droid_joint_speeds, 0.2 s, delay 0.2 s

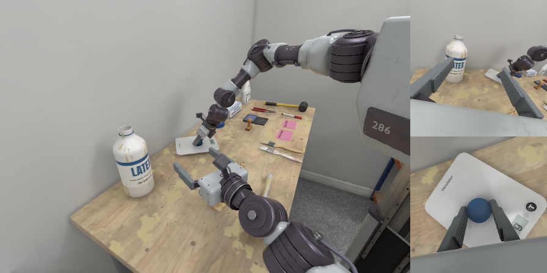R joints 77 85 -123 89 -21 -26 -44, 395 -666 28, 37 -40 -84, -73 -69 0, 46. L joints 37 13 -66 102 -7 -11 -140, 486 -226 241, 37 -93 0, -93 -37 0, 104. Torso joints 880. Camera 561 192 548, -21 -85 -49, -97 25 -2

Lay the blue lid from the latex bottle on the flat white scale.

[0.01, 0.00, 0.01, -0.01, -0.02, 0.02, 0.00, 0.41, 0.00, 0.00, 0.00, 0.00, 0.00, 0.00, 0.00, 0.00, 0.000]
